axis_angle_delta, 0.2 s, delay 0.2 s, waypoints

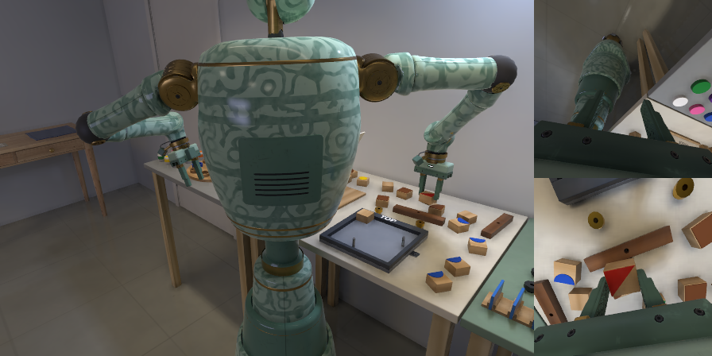R 239 -520 84, -5 5 -100, 76 65 -1, 43. L 308 305 142, -17 -30 -94, 87 -50 0, 58. Base. Camera -876 17 628, 92 2 -38, 0 -100 -4

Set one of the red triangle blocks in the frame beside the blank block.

right position: -1.9 6.5 0.0; rotation: 0.48 0.05 0.87 1.1; gripper: 3.3
left position: 0.0 0.0 0.1; rotation: 0.23 0.21 0.95 0.2
base: 0.1 0.1 -0.1
